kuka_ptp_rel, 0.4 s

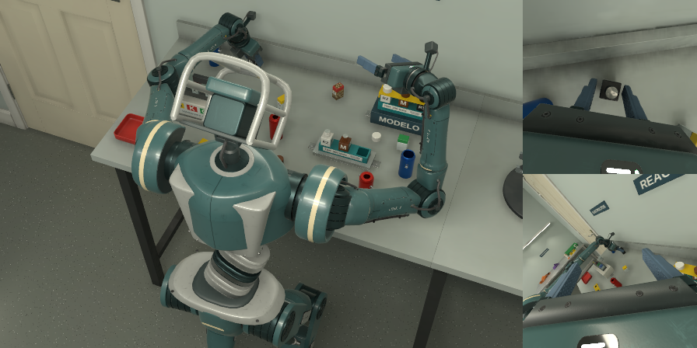R joints 53 37 10 114 -87 89 17, 448 -222 1239, 53 82 -20, 73 -57 -39, 110. L joints 80 27 -74 47 -103 68 -4, 701 250 898, 38 -15 -91, -37 -93 -1, 46. Torso joints 349. Base. Camera -885 -514 2424, 57 28 -77, 38 -92 -5

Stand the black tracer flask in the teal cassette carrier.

L: PTP_REL {A1 0.06, A2 -0.05, A3 0.04, A4 -0.13, A5 0.06, A6 0.06, A7 -0.13}
L: GRIP(25.2)
